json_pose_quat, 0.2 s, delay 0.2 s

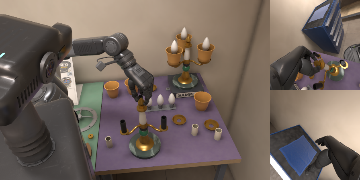R 338 -518 510, 0 0 -100, 100 0 0, 96, tips 15 -12 123, 21 106 124, 4 106 125, -13 107 122, -28 104 102. L 298 272 268, 0 0 -100, -50 86 0, 11, tips 17 -29 125, 15 -65 125, 6 -45 70, -10 -42 61, -21 -40 55. Base. Camera 91 -308 811, 24 74 -62, 93 -37 -8
{"right": {"position": [0.338, -0.518, 0.510], "rotation": [0.001, 0.707, 0.707, 0.002], "gripper": 0.096, "thumb": [0.015, -0.012, 0.123], "index": [0.021, 0.106, 0.124], "middle": [0.004, 0.106, 0.125], "ring": [-0.013, 0.107, 0.122], "little": [-0.028, 0.104, 0.102]}, "left": {"position": [0.298, 0.272, 0.268], "rotation": [0.000, -0.260, 0.965, 0.001], "gripper": 0.011, "thumb": [0.017, -0.029, 0.125], "index": [0.015, -0.065, 0.125], "middle": [0.006, -0.045, 0.070], "ring": [-0.010, -0.042, 0.061], "little": [-0.021, -0.040, 0.055]}, "base": [0.000, 0.000, 0.000]}

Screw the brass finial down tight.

{"right": {"rotation": [0.000, 0.707, 0.707, 0.002]}, "left": {"position": [0.298, 0.272, 0.269], "gripper": 0.000, "thumb": [0.011, -0.041, 0.122], "index": [0.020, -0.054, 0.123], "middle": [0.006, -0.045, 0.069], "ring": [-0.010, -0.042, 0.060], "little": [-0.021, -0.040, 0.056]}}
